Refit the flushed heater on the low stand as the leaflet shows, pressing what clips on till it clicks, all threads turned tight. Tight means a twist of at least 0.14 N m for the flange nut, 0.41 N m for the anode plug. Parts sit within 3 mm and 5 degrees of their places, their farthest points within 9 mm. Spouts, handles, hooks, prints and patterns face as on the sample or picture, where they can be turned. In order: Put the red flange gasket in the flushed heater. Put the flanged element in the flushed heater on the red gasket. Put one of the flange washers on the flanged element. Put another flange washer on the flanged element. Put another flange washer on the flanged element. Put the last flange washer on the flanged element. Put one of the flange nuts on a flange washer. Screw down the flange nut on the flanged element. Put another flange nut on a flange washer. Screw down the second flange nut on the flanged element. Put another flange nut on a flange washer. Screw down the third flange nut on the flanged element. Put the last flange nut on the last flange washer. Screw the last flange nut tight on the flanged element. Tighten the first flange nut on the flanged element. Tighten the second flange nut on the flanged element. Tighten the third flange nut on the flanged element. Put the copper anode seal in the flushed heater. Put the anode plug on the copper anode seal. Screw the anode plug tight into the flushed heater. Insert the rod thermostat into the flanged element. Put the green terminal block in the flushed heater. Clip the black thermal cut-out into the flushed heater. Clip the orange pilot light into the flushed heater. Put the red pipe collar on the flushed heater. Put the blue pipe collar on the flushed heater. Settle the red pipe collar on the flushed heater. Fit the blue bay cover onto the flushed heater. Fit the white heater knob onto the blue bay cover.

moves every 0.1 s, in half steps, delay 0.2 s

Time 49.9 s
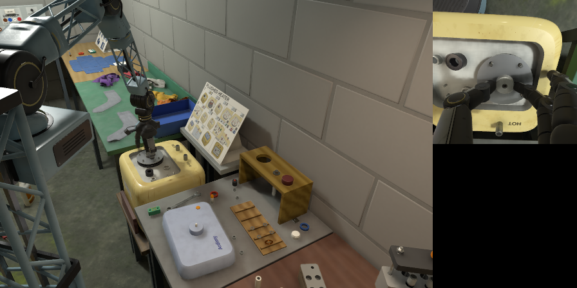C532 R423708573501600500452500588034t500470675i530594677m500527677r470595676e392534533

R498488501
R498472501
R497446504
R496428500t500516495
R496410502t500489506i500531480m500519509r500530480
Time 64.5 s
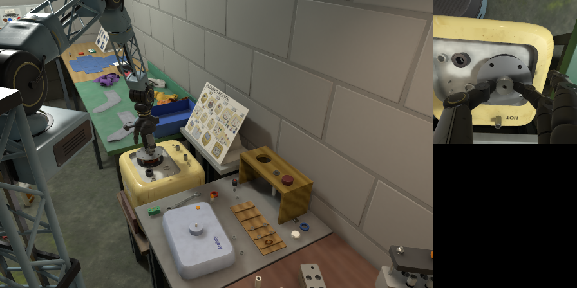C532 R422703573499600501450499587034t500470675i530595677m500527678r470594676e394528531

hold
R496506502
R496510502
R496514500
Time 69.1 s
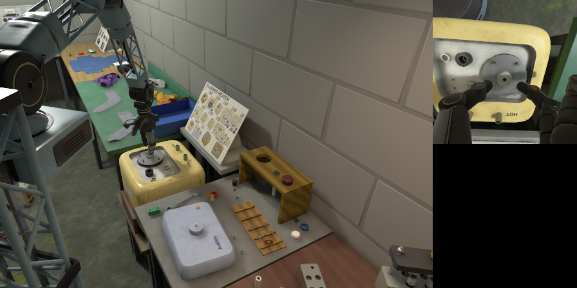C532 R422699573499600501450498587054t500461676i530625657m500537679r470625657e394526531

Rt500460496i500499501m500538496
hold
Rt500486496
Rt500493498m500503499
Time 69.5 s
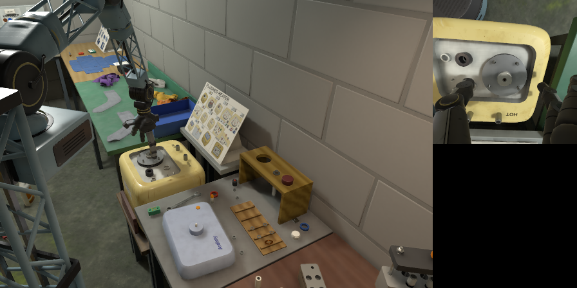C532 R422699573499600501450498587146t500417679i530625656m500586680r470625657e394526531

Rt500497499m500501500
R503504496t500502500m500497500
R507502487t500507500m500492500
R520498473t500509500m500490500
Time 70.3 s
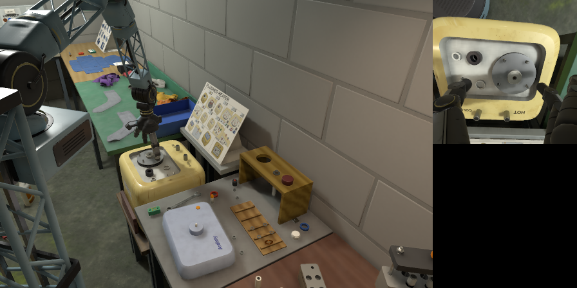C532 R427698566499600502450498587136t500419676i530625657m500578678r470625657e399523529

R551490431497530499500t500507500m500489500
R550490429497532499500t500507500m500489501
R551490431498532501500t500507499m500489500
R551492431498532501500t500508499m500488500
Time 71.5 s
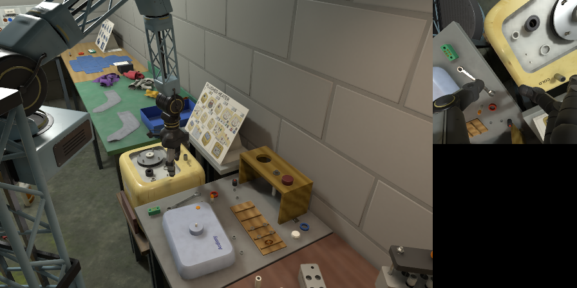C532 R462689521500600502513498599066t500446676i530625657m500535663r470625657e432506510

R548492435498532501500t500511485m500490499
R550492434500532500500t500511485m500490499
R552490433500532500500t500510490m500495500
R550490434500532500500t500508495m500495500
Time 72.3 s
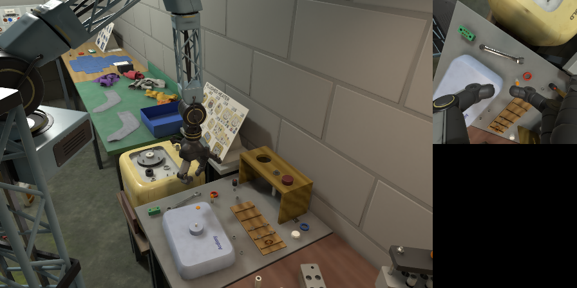C532 R485684490500600501557499582025t500470657i530625657m500518660r470625657e455499487

R551490435500532500500t500506500e576524419
R553490434498532501500t500505500e569526426
R554492436500532500500t500505500e566530429
R555492438500532500500t500500499m500499500e561534437
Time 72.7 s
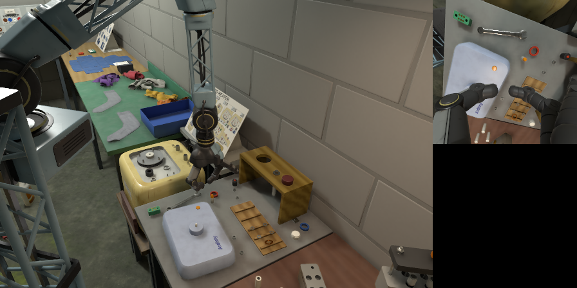C532 R496681476500600501574499567018t500476658i530625657m500517660r470625657e463496474

R556490440500532500500t500503498i500497503m500493497r500496503e558538443
R559490442500532500500t500501500i500499500m500501500r500500501e555544454
R563492445499532498500t500502500m500498499e552550462
R569492451499532498500t500502501i500501499m500504502e553558471
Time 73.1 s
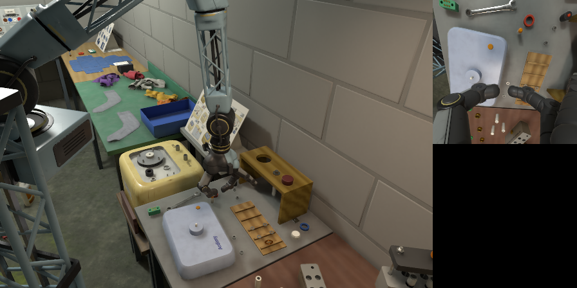C532 R509678461500600500588500548012t500479657i530624658m500514659r470623658e468494463

R573492458500534500500i500505496m500502501
R579494470500534500500i500505496
R583504481500532500500
R576526492499526498500
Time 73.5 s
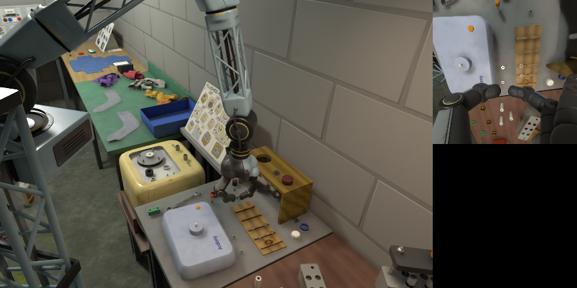C532 R524675451500600500597500526013t500480658i530623658m500516660r470624657e471494458

R561554498499520498500
R543578499
R528588501501504497500
R517592502
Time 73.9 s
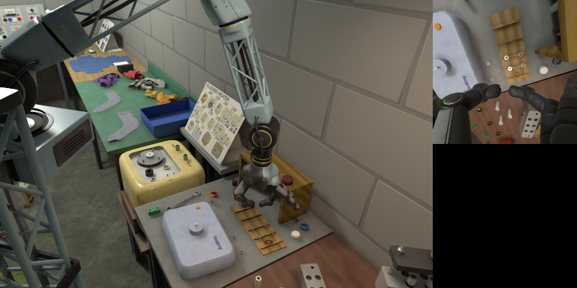C532 R539682448499600499600501509013t500481658i530623658m500517660r470624657e475503460

R506592503
R502584504
R501570502
R501552502
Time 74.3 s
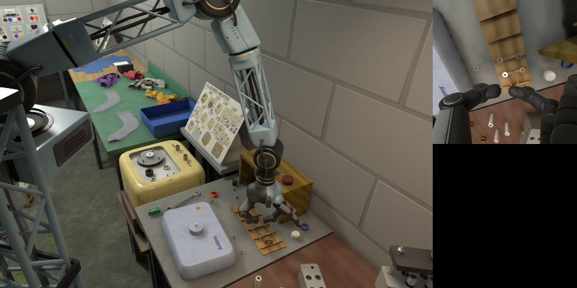C532 R542700448499600499600501508013t500481658i530623658m500517660r470624657e484519460

R498536501
R499522503
R499512503
hold
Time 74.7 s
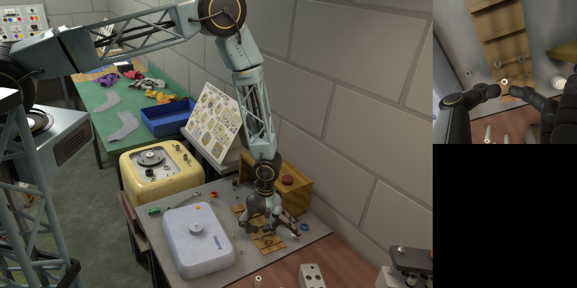C532 R543710448500600499600500509013t500481658i530623658m500517660r470624657e487528458

hold
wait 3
R501500502
hold
hold
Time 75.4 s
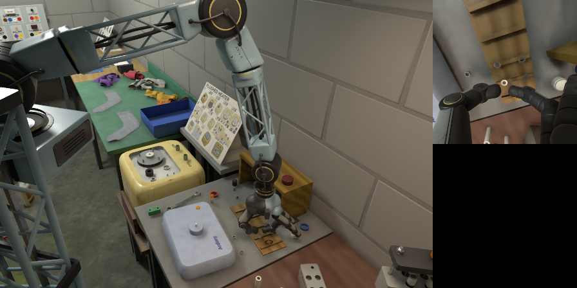C532 R543710448500600500600500509013t500481658i530623658m500517660r470624657e488529458

R498504501
hold
R498506501
R499514503
R499522503
R498528501
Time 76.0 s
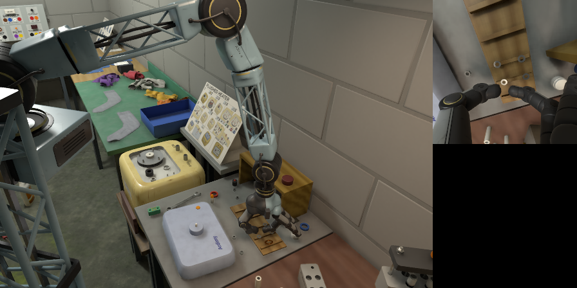C532 R543710448500600500600500509013t500481658i530623658m500517660r470624657e488529458

R498526501
R499522503
R499516503
hold
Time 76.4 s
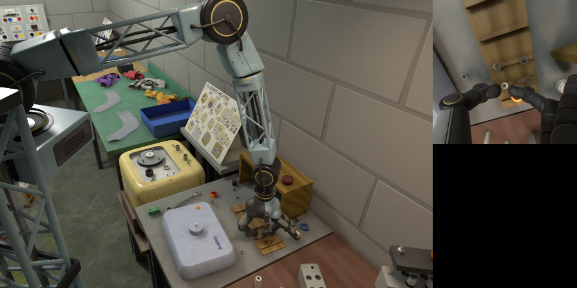C532 R543714448500600499600500509013t500481658i530623658m500517660r470624657e489533458

hold
Rt500502500m500498500
Rt500505500m500495500
hold
Rt500505500m500495500
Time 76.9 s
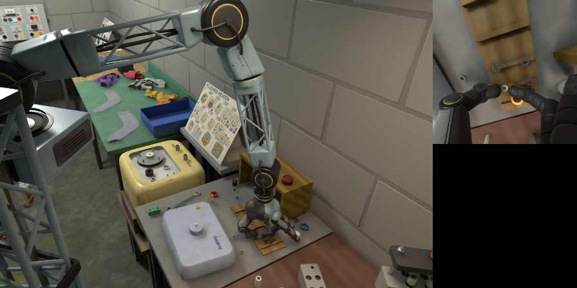C532 R543716448500600500600500509012t500481658i530623658m500517660r470624657e489534458

Rt500500499m500499499
Rt500501498i500499501m500496497r500497503
Rt500502498i500495504m500495497r500493506
Rt500503498i500492506m500494497
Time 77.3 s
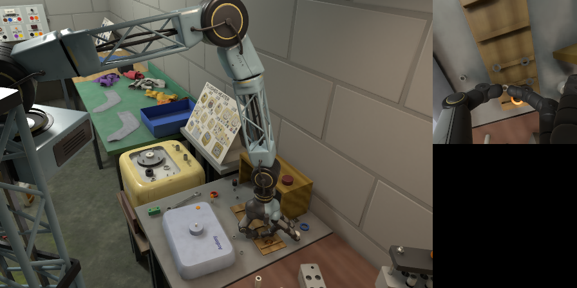C532 R543715448500600500600500509007t500484658i530623658m500514661r470624657e489534458

Ri500492507m500495498r500492506
Ri500492506r500492506
Ri500492505r500492506
Ri500493504r500492505
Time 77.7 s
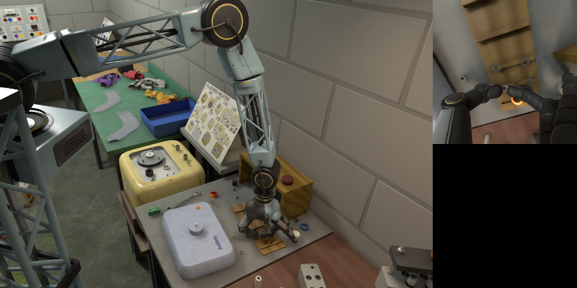C532 R543716448500600500600500509007t500483658i530615665m500514660r470616664e489534458

Ri500494504r500492505
Ri500493504r500494504
Ri500493504r500494504
R498502501i500496502r500496502
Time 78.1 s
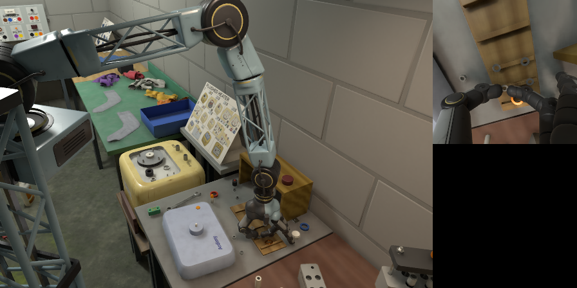C532 R543716448500600500600500509007t500483658i530607670m500514660r470606670e489534458

R498486501i500497501r500498501e512560500
R498466501e509542500
R494436501r500498500
R482414496
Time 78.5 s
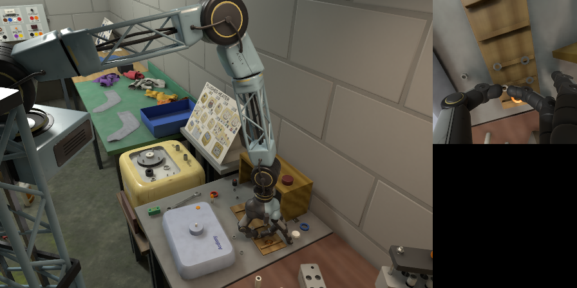C532 R542713448500600499600500509007t500483658i530601673m500514660r470602673e489533458

R457402487
R425410480
R398440472
R380474473501498502500
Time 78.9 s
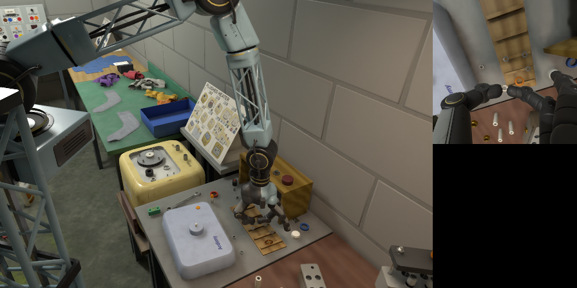C532 R536695446501600500600499509007t500483658i530600673m500514660r470599673e484516457

R368500488502486504500
R365512513501474502500
R371516544501464502500
R379516571499458503500
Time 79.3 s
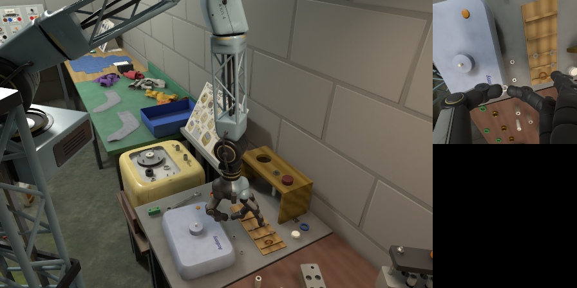C532 R512688441501600500599499516007t500483658i530600673m500514660r470600673e481502445

R394516593499454503500
R406516607501454502500
R416514613501454502500
R418514616499456503500
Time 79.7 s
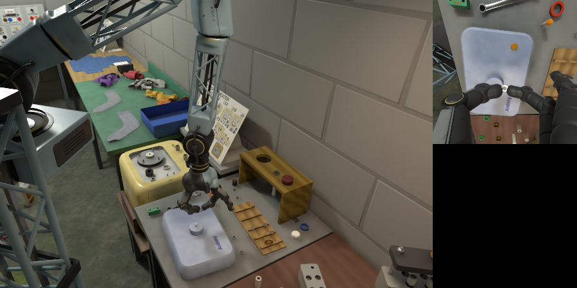C532 R489690456500600500589500546007t500483658i530600673m500514660r470600673e480502450

R421514621500456500500
R421512621500454500500
R421510619500454500500
R421510621500454500500
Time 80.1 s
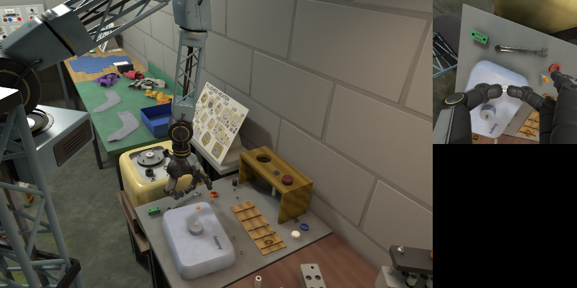C532 R473692479500600500570500572007t500483658i530600673m500514660r470600673e468505476

R420512624500454500500
R421512621500454500500
R421512621500454500500
R421512621500454500500
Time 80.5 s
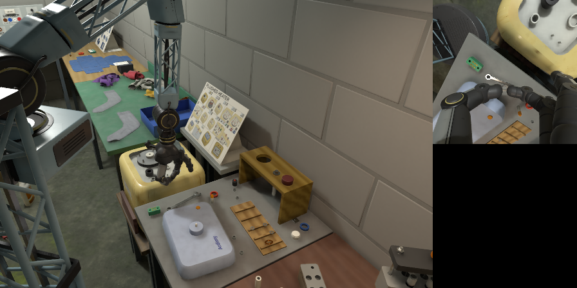C532 R457693503500600500542500591007t500483658i530600673m500514660r470600673e447508500

R421512621500454500500
R421510619502454499500
R421512617502456499500e483524519
R422512616500456500500e486526517
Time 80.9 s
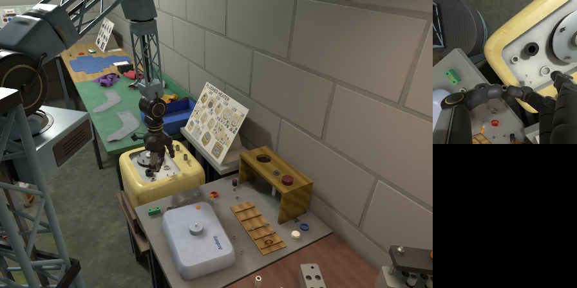C532 R441695527500600500510500600007t500483658i530600673m500514660r470600673e421511517

R421514619500454500500e498528513
R425514617500454500500e511528508
R425518612500456500500e522532506
R431522607500460500500e533536507
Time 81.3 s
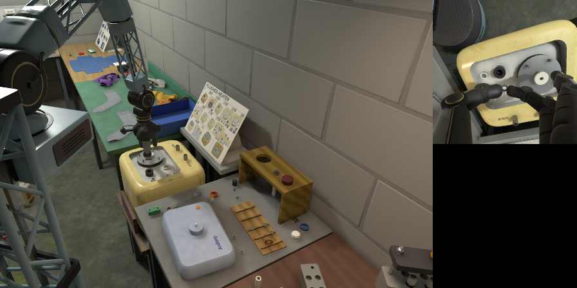C532 R425697551500600500477500597007t500483658i530600673m500514660r470600673e398516527

R440528590500470500500e549536505
R454532569500482500500e563532502
R474536540
R488534520
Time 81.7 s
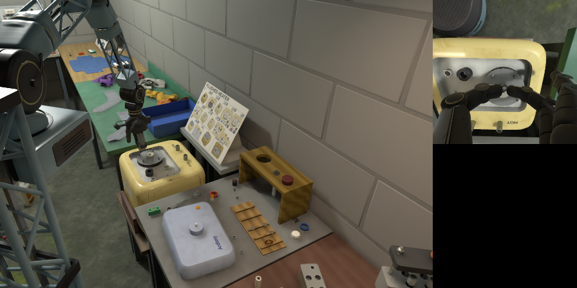C532 R412700571500600500453500588007t500483658i530600673m500514660r470600673e383525532

R497524506
hold
R501506502
hold
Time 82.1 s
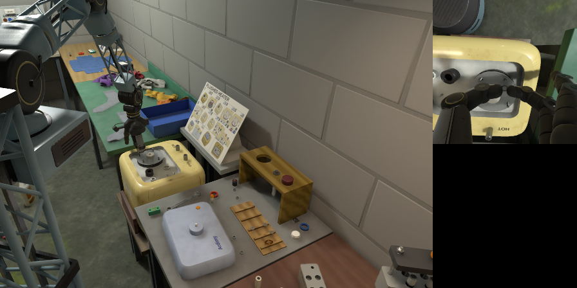C532 R410705574500600500451500587007t500483658i530600673m500514660r470600673e381532534

hold
hold
R498508505
hold
R498508505
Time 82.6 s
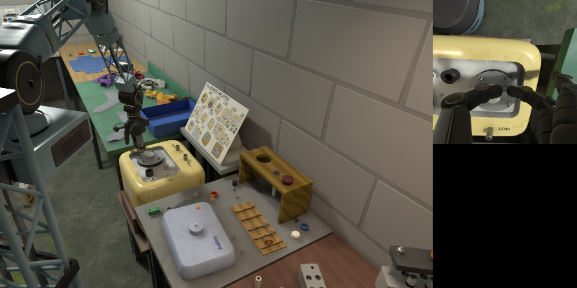C532 R410705574500600500452500587007t500483658i530600673m500514660r470600673e381532534

hold
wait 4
R497512504
R496518502
R498524501
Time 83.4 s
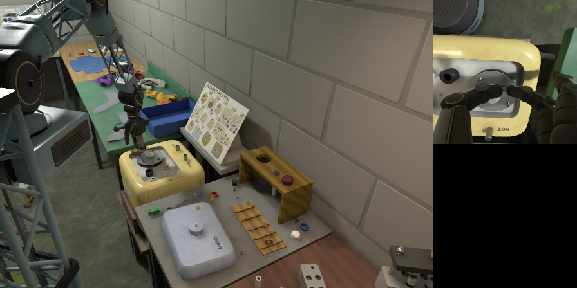C532 R410705575500600500452500588007t500483658i530600673m500514660r470600673e381533534

R499528503
R499528503
R497524504
R497520504
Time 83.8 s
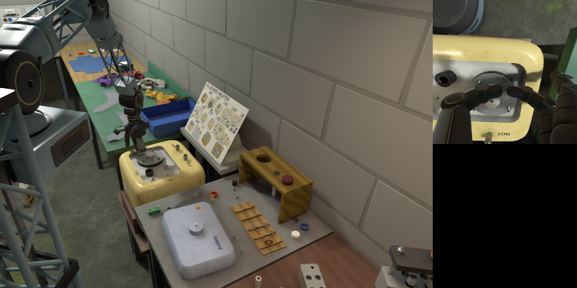C532 R410709574500600500452500588007t500483658i530600673m500514660r470600673e382536534

R499518503t500502499m500496498
Rt500501499m500499499
Rt500499500m500501500
hold
